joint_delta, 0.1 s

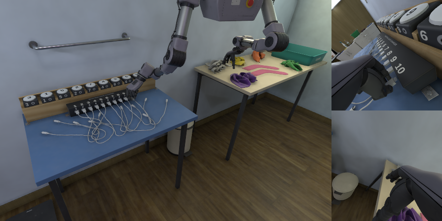R joints -52 -8 136 0 -47 -8, 190 -250 205, 0 0 -100, 100 0 0, 96, tips 15 -12 123, 26 105 124, 5 106 125, -16 106 122, -40 102 103. L joints -20 16 78 -23 -71 117, 207 506 38, -1 3 -100, 23 -97 -3, 11, tips 14 -33 124, 21 -59 125, 5 -58 126, -12 -42 56, -28 -39 51. Torso joints 641. Base. Camera -964 769 695, 77 -34 -54, -38 -92 4

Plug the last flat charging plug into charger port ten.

L502500498497507491489t505462481i498519492m500519490r500500500l500500500
